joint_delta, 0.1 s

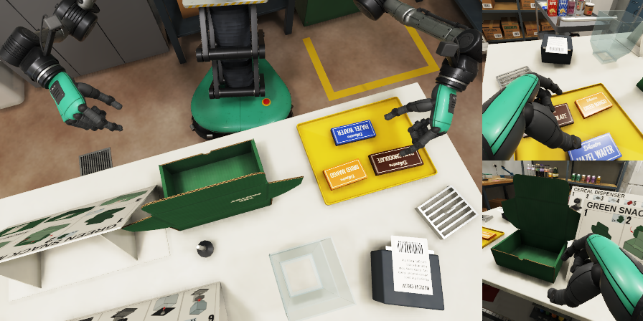R joints 46 47 -7 101 84 -73 15, 565 -223 1058, 4 61 -79, 93 26 24, 35, tips 15 13 125, 16 81 125, 6 43 74, -10 40 66, -22 40 60. L joints 41 47 7 76 74 -78 14, 598 427 970, 11 -65 -76, -98 -20 2, 55, tips 15 1 125, 16 -94 126, 6 -44 74, -10 -40 66, -22 -39 60. Torso joints 218. Base. Camera 886 104 1635, -33 -7 -94, 1 100 -8

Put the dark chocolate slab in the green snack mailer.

R566468463410505485422486t500509500i500489500m500500500r500500500l500500500 L575493439385463524416484t500492501i500508501m500500498r500499499l501500499 B500500500
